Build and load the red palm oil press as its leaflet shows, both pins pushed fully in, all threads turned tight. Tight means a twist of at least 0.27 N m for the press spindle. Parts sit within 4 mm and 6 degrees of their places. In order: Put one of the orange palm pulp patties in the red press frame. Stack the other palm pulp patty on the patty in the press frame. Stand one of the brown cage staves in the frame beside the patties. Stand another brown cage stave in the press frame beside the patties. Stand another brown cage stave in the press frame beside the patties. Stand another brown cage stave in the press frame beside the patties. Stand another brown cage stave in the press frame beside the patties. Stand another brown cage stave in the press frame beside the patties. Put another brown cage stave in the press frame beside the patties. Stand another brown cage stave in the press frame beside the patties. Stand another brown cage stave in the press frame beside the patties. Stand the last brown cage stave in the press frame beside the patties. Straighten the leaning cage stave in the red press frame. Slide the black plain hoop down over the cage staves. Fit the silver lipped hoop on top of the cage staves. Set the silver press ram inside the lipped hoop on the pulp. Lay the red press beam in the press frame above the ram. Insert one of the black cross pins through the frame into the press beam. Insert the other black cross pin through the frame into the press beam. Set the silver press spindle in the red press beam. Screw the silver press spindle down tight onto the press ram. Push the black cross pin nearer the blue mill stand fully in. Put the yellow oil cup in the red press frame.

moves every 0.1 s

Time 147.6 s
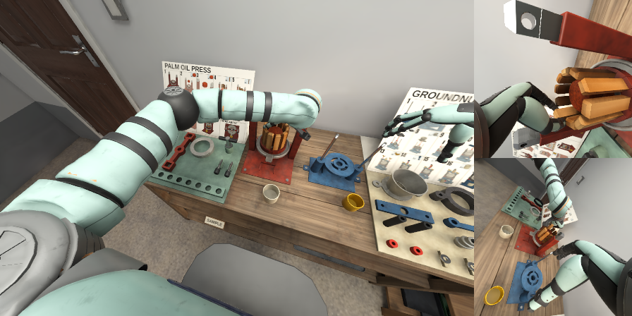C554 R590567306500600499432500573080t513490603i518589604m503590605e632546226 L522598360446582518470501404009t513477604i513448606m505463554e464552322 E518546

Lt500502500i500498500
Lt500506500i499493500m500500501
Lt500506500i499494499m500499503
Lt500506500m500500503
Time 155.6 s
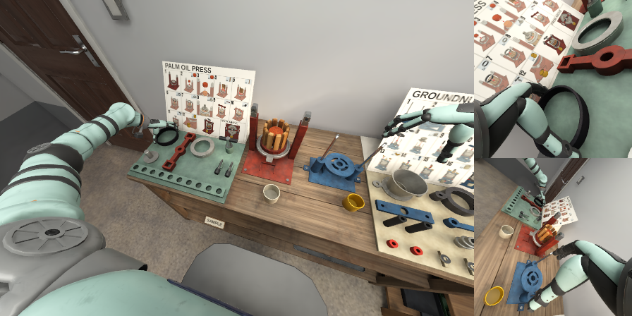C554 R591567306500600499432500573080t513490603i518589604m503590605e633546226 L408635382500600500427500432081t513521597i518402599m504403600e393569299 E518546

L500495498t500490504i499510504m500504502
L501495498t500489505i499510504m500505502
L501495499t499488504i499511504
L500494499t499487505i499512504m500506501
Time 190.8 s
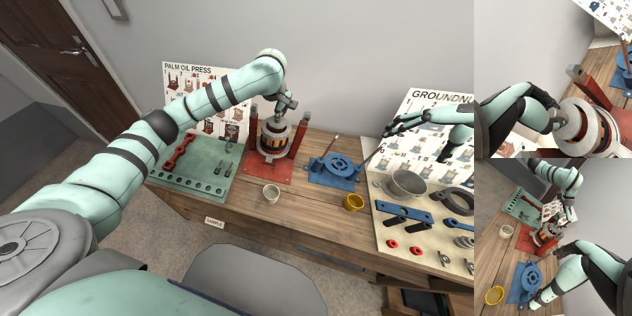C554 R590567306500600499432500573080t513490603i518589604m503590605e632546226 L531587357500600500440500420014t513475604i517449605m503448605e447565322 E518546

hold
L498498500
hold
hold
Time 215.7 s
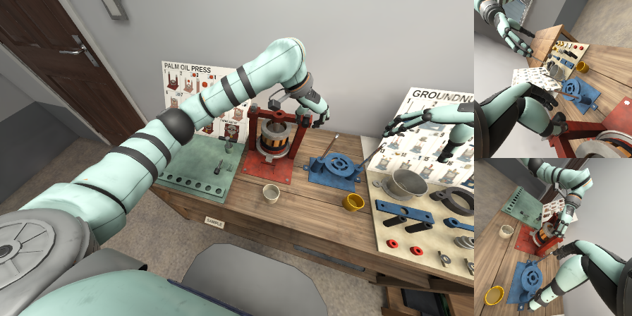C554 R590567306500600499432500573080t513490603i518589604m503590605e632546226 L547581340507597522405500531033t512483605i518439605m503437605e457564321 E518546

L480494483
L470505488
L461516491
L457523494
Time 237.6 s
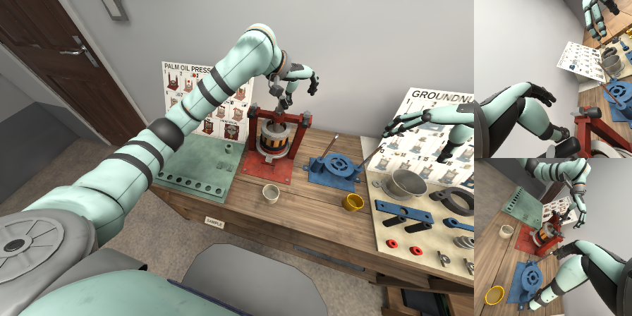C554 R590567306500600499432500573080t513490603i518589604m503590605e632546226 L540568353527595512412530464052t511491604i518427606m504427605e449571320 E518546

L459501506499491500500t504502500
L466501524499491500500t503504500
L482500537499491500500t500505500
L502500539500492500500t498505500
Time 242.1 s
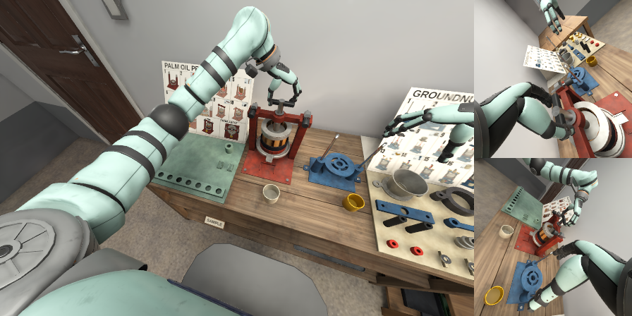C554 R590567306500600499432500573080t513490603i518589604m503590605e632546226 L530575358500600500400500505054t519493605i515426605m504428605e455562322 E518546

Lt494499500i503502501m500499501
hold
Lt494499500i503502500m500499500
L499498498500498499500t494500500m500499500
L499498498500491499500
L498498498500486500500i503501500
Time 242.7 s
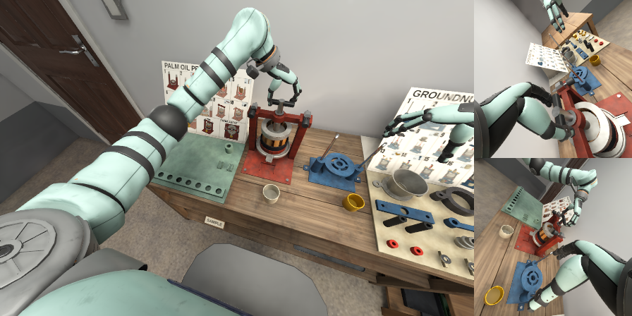C554 R590567306500600499432500573080t513490603i518589604m503590605e632546226 L530575358500600500400500497055t517495605i516427605m504427605e454563322 E518546

L498498498500484500500e496506499
L498495499500486500500
L499490499500492500500t499501500i500499500m500499500
L499485498t499495500i500506500m500505500
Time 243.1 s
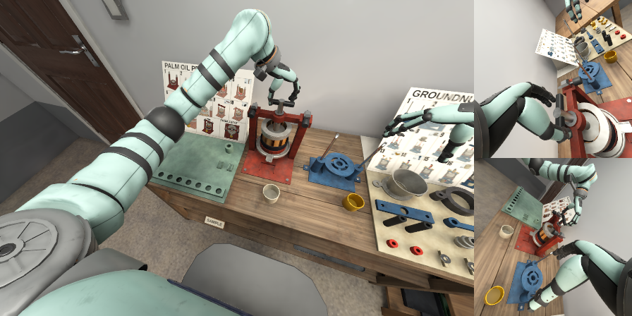C554 R590567306500600499432500573080t513490603i518589604m503590605e632546226 L530573358500600500403500478055t513494605i518427605m504427605e452563322 E518546

L500482495500501500500
L504486487500506500500
L509493477500511500500t500496500i500505500m500505500
L512504469500515500500t500496500i500505500m500505500
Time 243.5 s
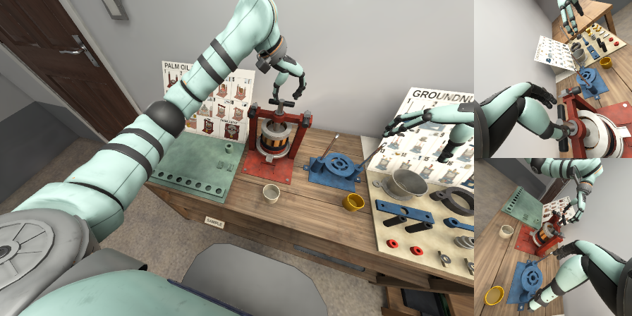C554 R590567306500600499432500573080t513490603i518589604m503590605e633546226 L533568353500600500401500486044t513489605i518433605m504432605e454560323 E518546

L514514463500517499500t500496500i500505500m500505500
L516521463500517499500t500496500i500505500m500505500
L516525465500517500500t500496500i500504500m500505500
L515523472499516500500t500496500i500504500m500505500
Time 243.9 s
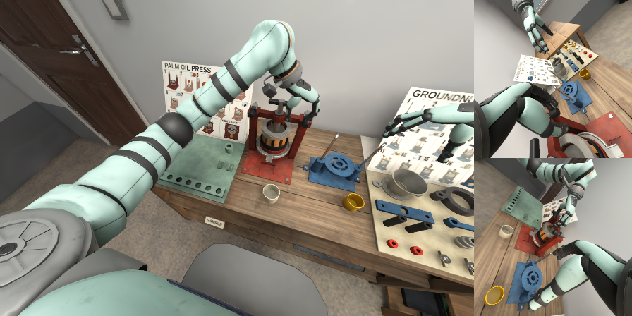C554 R590567306500600499432500573080t513490603i518589604m503590605e632546226 L540577337500600501401500512034t513485605i518439605m504439605e458568320 E518546

L513518484499514500500t500496500i500504500m500505500
L510512497500511500500t500495500i500504500m500505500
L507506508500506500500t500495500i500504500m500505500
L504501511500502500500t500495500i500504500m500505500
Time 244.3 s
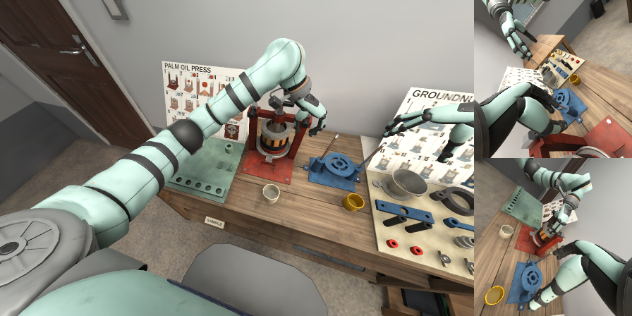C554 R590567306500600499432500573080t513490603i518589604m503590605e632546226 L546584335500600500404500529023t513480605i518444605m504445605e464570318 E518546

L501499509t500495500i500504500m500505500
L500498505t500495500i500504500m500505500
L500498502t500495500i500504500m500505500
L500498501t500495500i500504500m500506500
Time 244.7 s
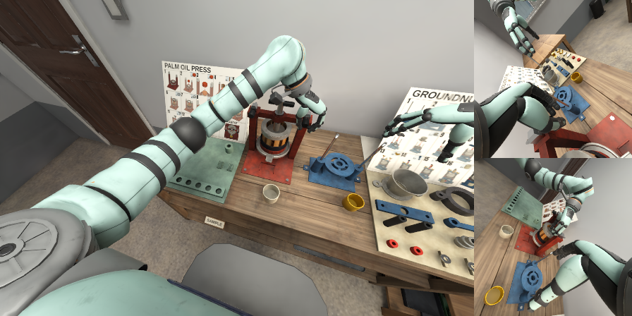C554 R590567306500600499432500573080t513490603i518589604m503590605e632546226 L547584338500600500404500529013t513474605i518448605m504450606e465569318 E518546

L499498501t500494500i500505500m500506500
Lt500494500i500505500m500506500
L498499501t500494500i500505500m500505499
L499499502t500494500i500505500
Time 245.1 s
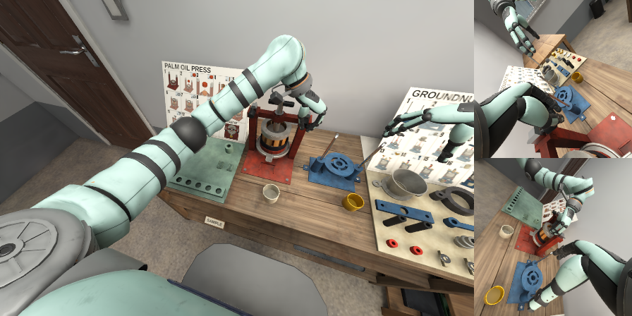C554 R590567306500600500432500573080t513490603i518589604m503590605e632546227 L547584339500600500404500529001t513468605i518454605m504456606e465569318 E518546

Lt500497499i500503500
Lt500492497i499505498m500504498
L499498501t502483493i499511495m500507497
Lt503475488i498516492m500510495
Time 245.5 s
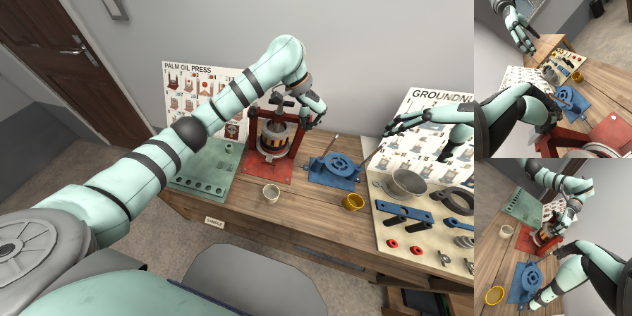C554 R590567306500600499432500573080t513490603i518589604m503590605e632546227 L547584339500600500404500529000t512464604i517457605m504458605e466568318 E518546

Lt502482492i499512495m500507497
L497499501t501493497i499506498m501503499
Lt501503501i499500500m502500500
L497499500
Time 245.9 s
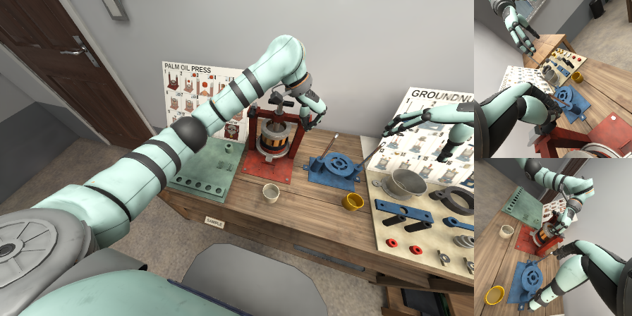C554 R590567306500600499432500573080t513490603i518589604m503590605e632546227 L547584339500600500404500529000t512460603i518457605m503459605e466568319 E518546

L496498495t501502500e500505498
L496498491i500502499
L496498488
L495499487
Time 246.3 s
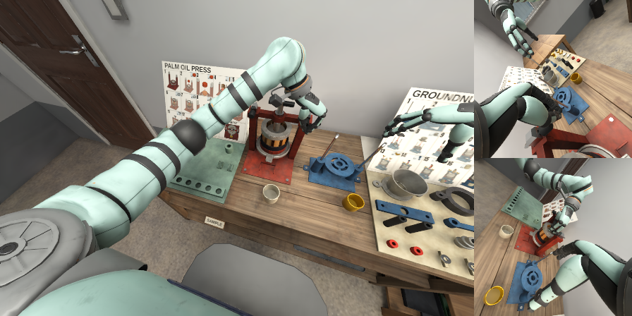C554 R590567306500600499432500573080t513490603i518589604m503590605e632546226 L546584336500600500404500529000t512462603i519456605m504459605e465571318 E518546

L495499489
L496499493i500501500
hold
L498498498
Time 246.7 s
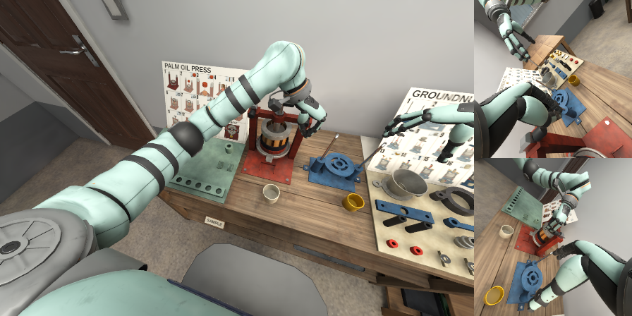C554 R590567306500600499432500573080t513490603i518589604m503590605e632546226 L545584333500600500404500529000t512462603i519456606m504459605e463572318 E518546

hold
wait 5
L498498500
hold
hold
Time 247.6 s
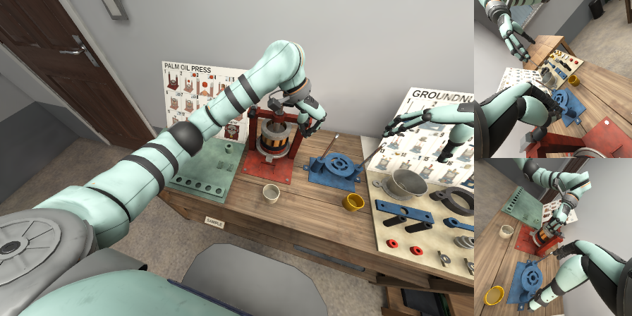C554 R590567306500600499432500573080t513490603i518589604m503590605e632546226 L545584333500600500404500529000t512462603i519456606m504459605e463572318 E518546

hold
R499511497502498498500t500505501i500495501m500494500 L485496502500498500500t499503500i500499500m499497500
R499526494504495497500t500510501i500490501m500489500 L469493505500496500500t499516502i500488502m499487502
R498536492506493496500t500508502i500495501m500497500 L458491506500494499500t499530502i501475502m499471503
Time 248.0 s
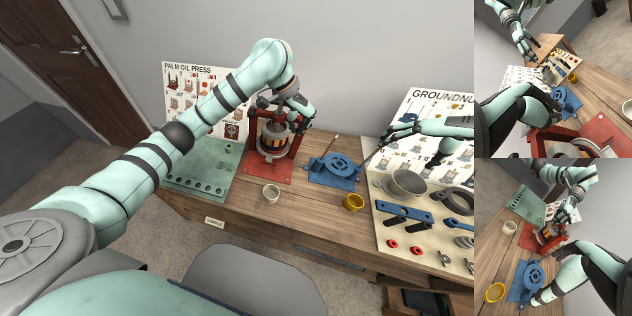C554 R590575305502600504428499570073t513496605i518582606m503582605e633549224 L536582334500600500403500525006t512469604i519450607m503452606e456572319 E518546

R498543492507492494500t500502500m500499500e499529486 L451490508500492500500t500531501i501472500m500472501
R499547491507492494500t500503500i500498500m500497500e497533486 L448490509499492500500i499480498
R500547490506492495500t500512501i500491501m500494500 L448490509499492500500m501490498
R500547491506491494500t500501500i500499500m500499500 L448490509499492501500e458498497
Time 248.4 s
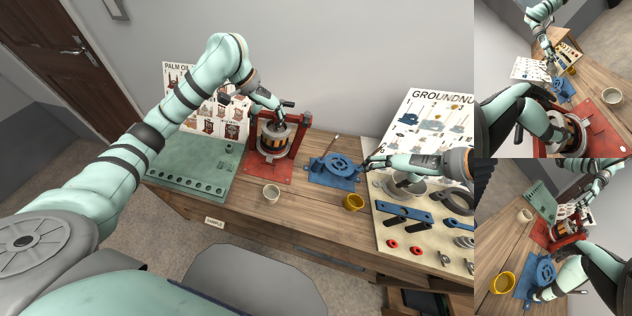C554 R591597302509598515420498560063t513503605i518577606m503579605e632562216 L514578338501600501401501512056t512495604i519426606m503428606e436573319 E518546

R500547491507491494500t500503500i500499500m500499500 L448489509499492501500t500501500e459497494
R500547491507492494500t500512500i500493500m500495500 L448490509499492500500t501499500i499501499m500499499e458494491
R500544491507492494500t500499500i500501500m500499500 L448489509500492500500i499501500e459493489
R499537492505493495500t500508500i500495500m500495500 L448489509500492501500e461492487
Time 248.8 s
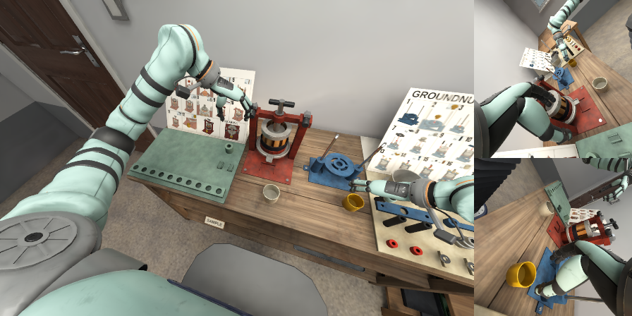C554 R592616299514596526413499550054t513509606i518574606m503577605e628576209 L494575342501600501400501501056t513495604i518427605m503426605e417571315 E518546

R499527494504495497500t500491499i500504499m500502500 L448490509499492501500e462491485
R500513497 L448490509499492501500e464491483
Ri500504499 L448491509500492501500
R499498499500500499500 L448490509500492501500
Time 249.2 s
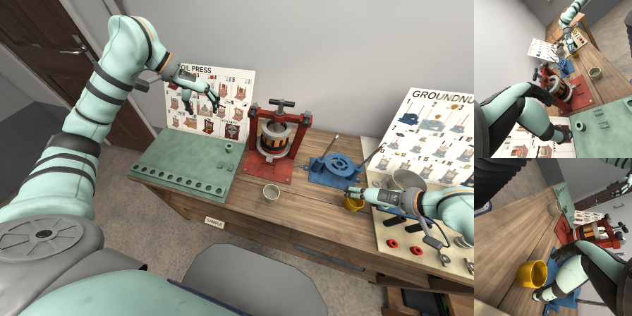C554 R592623298515594530411500546065t513501605i518578605m503578605e626581206 L468571346501600501401501487056t513495604i517427606m503426605e401567307 E518546

R499498499i500501500 L450490509499492500500
L458492507500493500500e481494485
L469494505500495501500
L484496502500497501500
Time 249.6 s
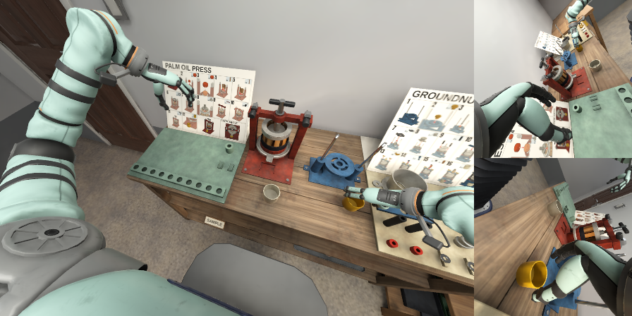C554 R592623298516594530411500546066t513500605i518579605m503579605e626581206 L452568349501600500402501478056t513495604i517427606m503426605e391564300 E518546

L495497500
hold
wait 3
L500499498
hold
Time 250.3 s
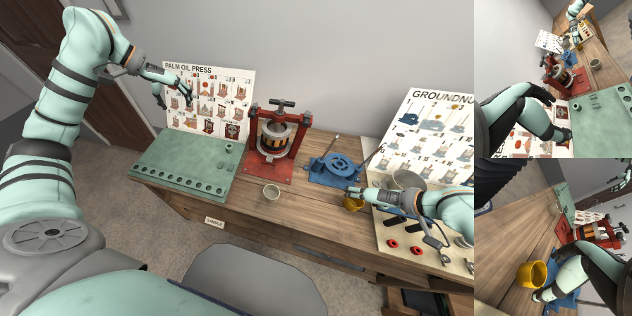C554 R592623298516594530411500546066t513500605i518579605m503579605e626581206 L452568349500600500403500478056t513495604i517427606m503426605e391563299 E518546

hold
R500508499t500502500i500498500m500498500 L500499499
R500518500t500503500i500497500m500499500
R499520500t500501500i500498500m500498500
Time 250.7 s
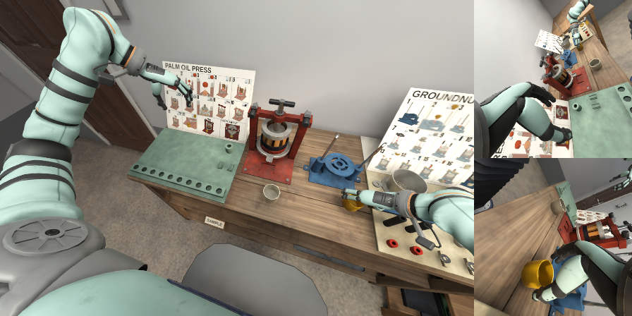C554 R592629298515594530411500546063t513502605i518577605m503578605e625583206 L452568349500600500403500478056t513495604i517427606m503426605e391563299 E518546

R500517499t500503500i500497500
R499510498t500500499i500501500
Rt500500499i500501500
Rt500499500i500501500
Rt500503500i500497500m500497500
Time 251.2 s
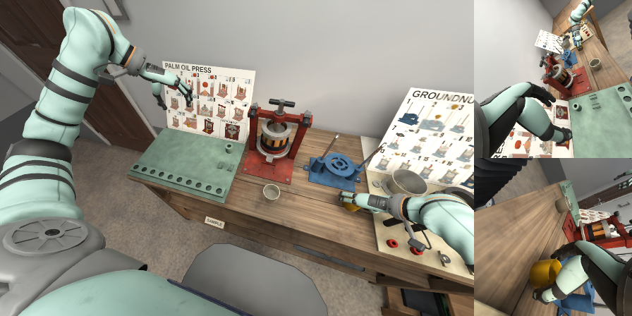C554 R592633298516594530411500546062t513502604i518577605m504577605e623586206 L452568349500600500403500478056t513495604i517427606m503426605e390563299 E518546

Rt500506501i500495500m500495500
Rt500506500i500495500m500495500
Rt500505500i500495500m500495500
Rt500504500i500495500m500495500
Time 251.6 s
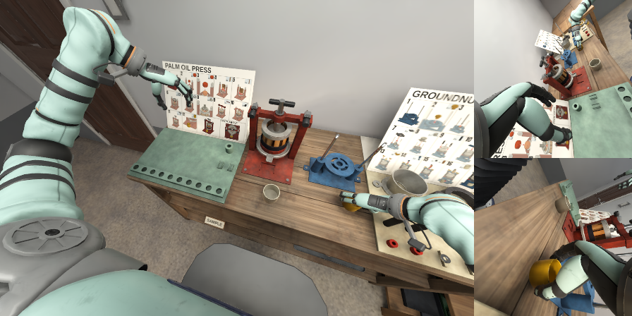C554 R592633298516594530411500546051t513508604i518571605m504572605e623586206 L452568349500600500403500478056t513495604i517427606m503426605e391563299 E518546

Rt500502500i500498500m500499500
Rt500507500i500496500m500498500
Rt500501500i500499500
Rt500506500i500496500m500497500
Rt500510499i500492499m500495499
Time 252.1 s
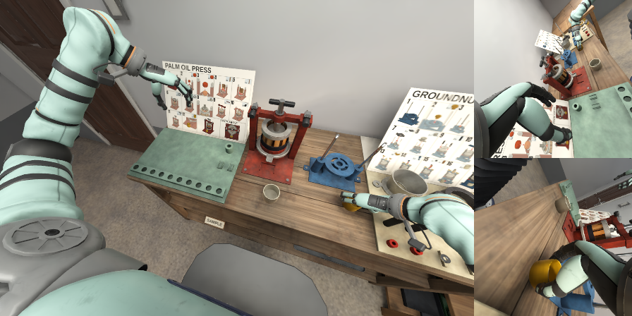C554 R592633298516594530411500546045t513511605i518568605m504569606e623586206 L452568349500600500403500478056t513495604i517427606m503426605e391563299 E518546

R500497500t501513498i500491499
R500488500t500512498i500493499
R499478500t500510499m500495500
R493477502500499500500t500507500i500495500m500496500
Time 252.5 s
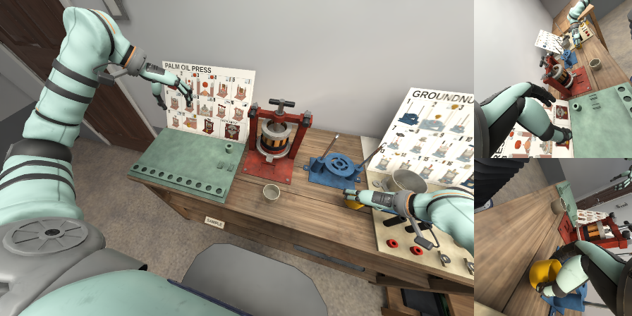C554 R591627298516594530411500546043t513512604i518567605m503568606e625584206 L452568349500600500403500478056t513495604i517427606m503426605e390563299 E518546

R485481505500498500500t500505500i500496500m500497500
R473486511501497500500t500504500i499497500
R462491516501497500500t500504500i499498500e492515530
R456496518500497500500t500503500i500499500m500498500e487520535
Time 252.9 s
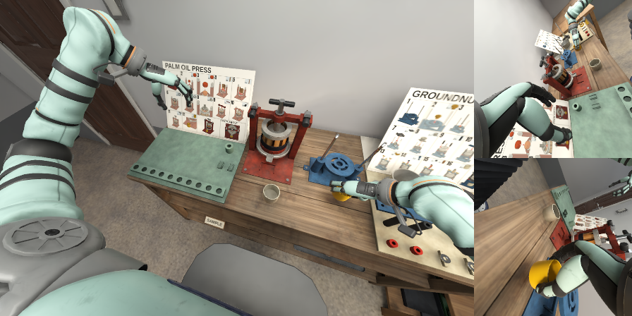C554 R578622304515594531409500542044t513510605i517567605m503568606e624585215 L452568349500600500403500478056t513495604i517427606m503426605e390563299 E518546

R455499519500496501500i500499500
R454501519500496501500i500498500
R454502519500497500500t501505499m500498499
R454503519501497500500
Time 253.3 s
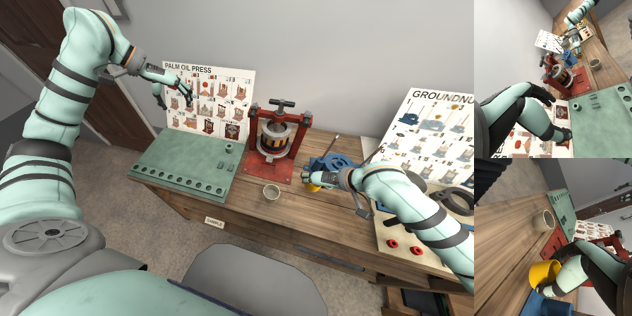C554 R559623312513594531407501538044t513510605i518567605m503568606e616593232 L452568349500600500403500478056t513495604i517427606m503426605e391563299 E518546

R454503518501497501500e471517534
R455503518500497501500t500504500e469515533
R455504518500497500500e468512532
R455505517501497500500t499504500
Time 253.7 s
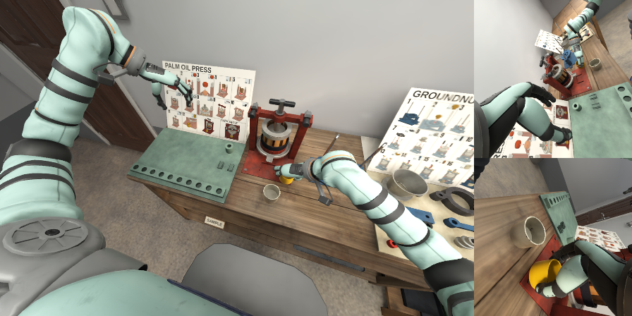C554 R536626321512594532405501533044t513510604i518567606m503568605e603599247 L452568349500600500403500478056t513495604i517427606m503426605e391563299 E518546

R456506515501497500500
R463505511
R473504507501499501500
R486502503501499501500
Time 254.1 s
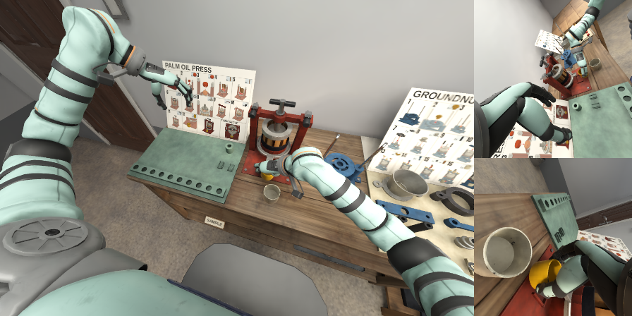C554 R521629326511594533405500530044t513511604i518567606m503568605e591601256 L452568349500600500403500478056t513495604i517427606m503426605e391563298 E518546

hold
hold
hold
hold
hold
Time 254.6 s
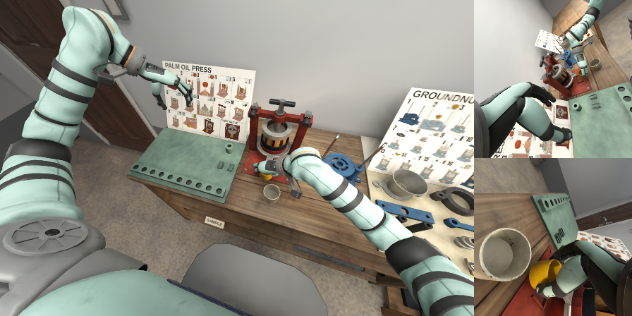C554 R521629326510594533405500530044t513511604i518567606m503568605e590601256 L452568349500600500403500478056t513495604i517427606m503426605e391563299 E518546

hold
R501498499
R502498499
hold
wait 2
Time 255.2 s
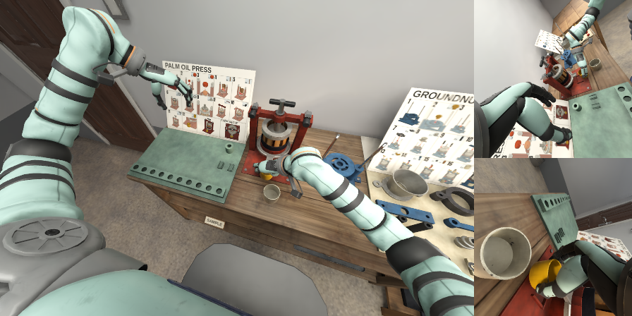C554 R521629326510594533405500530044t513511604i518567606m503568605e590601256 L452568349500600500403500478056t513495604i517427606m503426605e391563299 E518546

R501502501497500501500
R502504505495500501500
R504502511
R506500514
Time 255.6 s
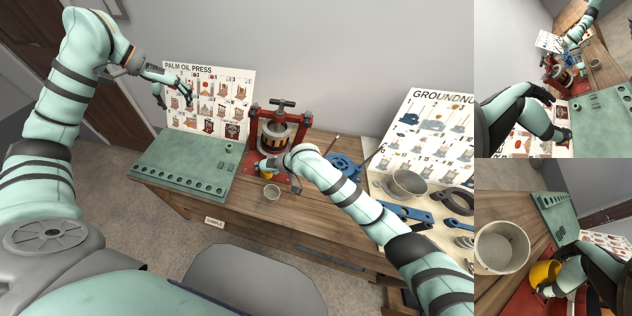C554 R522630329510595529404501530044t513511604i518567606m503568605e589600259 L452568349500600500403500478056t513495604i517427606m503426605e391563299 E518546

R505500512
R504500508500500500500t500503500m500499500
R502499504t500501500i500499500 L501498498
R501499500t500499500i500501500m500501500
